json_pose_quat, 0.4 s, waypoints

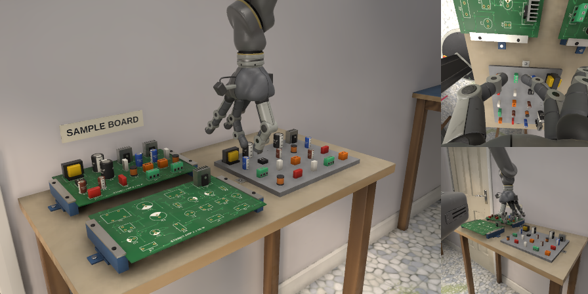R 516 -198 105, -1 1 -100, 77 -64 -2, 27, tips 0 -26 175, 30 121 160, 0 24 178, -30 121 160. Base. Camera 395 658 404, 21 -92 -34, -98 -21 -2
{"arm": {"position": [0.516, -0.198, 0.105], "rotation": [0.008, -0.905, -0.426, 0.002], "gripper": 0.027, "thumb": [0.000, -0.026, 0.175], "index": [0.030, 0.121, 0.160], "middle": [0.000, 0.024, 0.178], "ring": [-0.030, 0.121, 0.160]}, "base": [0.000, 0.000, 0.000]}

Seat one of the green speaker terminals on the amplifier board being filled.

{"arm": {"position": [0.417, -0.274, 0.104], "rotation": [0.012, -0.905, -0.425, 0.006], "gripper": 0.026, "thumb": [0.000, -0.025, 0.176], "index": [0.030, 0.124, 0.157], "middle": [0.000, 0.023, 0.178], "ring": [-0.030, 0.124, 0.157]}}
